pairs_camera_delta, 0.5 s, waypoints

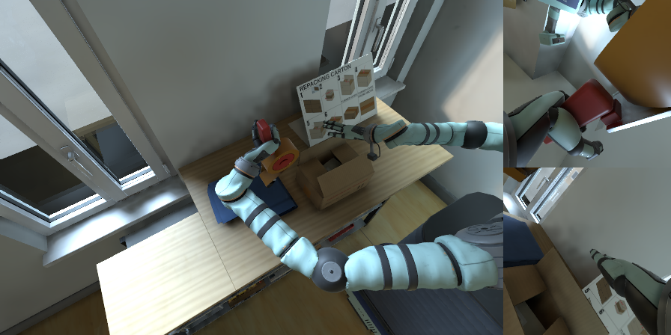R 325 -95 938, -16 36 92, -72 -68 14, 24, tips 47 87 62, 23 120 82, 4 129 85. L 41 -119 662, 0 -96 29, -84 16 53, 2, tips 7 -10 104, 16 -25 69, 6 -25 67. Base. Camera 983, -7 -55 -83

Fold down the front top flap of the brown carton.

R: position x=+4 y=+24 z=+39 rotation rx=-0.2 ry=+0.1 rz=+0.0 thumb thumb_x=+1 thumb_y=+0 thumb_z=+0 index index_x=+0 index_y=-1 index_z=+1 middle middle_x=-1 middle_y=+1 middle_z=+0 | L: position x=+4 y=+23 z=+38 rotation rx=-0.2 ry=+0.2 rz=+0.0 grip=-1 thumb thumb_x=+0 thumb_y=-1 thumb_z=+0 index index_x=+0 index_y=+0 index_z=-1 middle middle_x=+0 middle_y=+0 middle_z=-6 | base forward=+0 left=+0 turn_left=+0.0
